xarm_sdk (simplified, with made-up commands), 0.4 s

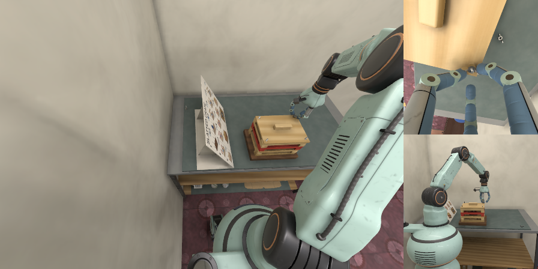R 483 -297 193, 0 0 -100, 97 -25 0, 26, tips 0 -16 146, 23 6 149, -20 11 146. Base. Camera 38 206 737, 54 -3 -84, -5 -100 0
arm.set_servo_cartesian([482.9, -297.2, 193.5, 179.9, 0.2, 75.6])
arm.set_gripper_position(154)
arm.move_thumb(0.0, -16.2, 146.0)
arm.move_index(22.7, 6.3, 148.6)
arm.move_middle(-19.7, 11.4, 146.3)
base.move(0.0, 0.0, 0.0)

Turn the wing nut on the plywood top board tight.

arm.set_servo_cartesian([478.4, -298.1, 193.3, 179.8, 0.1, 58.3])
arm.set_gripper_position(70)
arm.move_thumb(0.0, -20.8, 148.5)
arm.move_index(3.7, 8.3, 142.6)
arm.move_middle(-19.7, 11.9, 146.3)
base.move(0.0, 0.1, 0.0)
